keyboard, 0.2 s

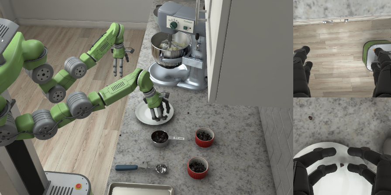R 57 1104 1111, 45 88 -14, -30 0 -95, 19, tips 19 -18 131, 18 18 131, -18 18 131, -18 -18 131. L -186 1105 1547, 3 100 1, -21 2 -98, 126, tips 18 74 147, 18 -74 147, -18 -74 147, -18 74 147. Camera 1136, -2 66 75, 100 3 0

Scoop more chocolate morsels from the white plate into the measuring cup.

R> d1 f10 x1
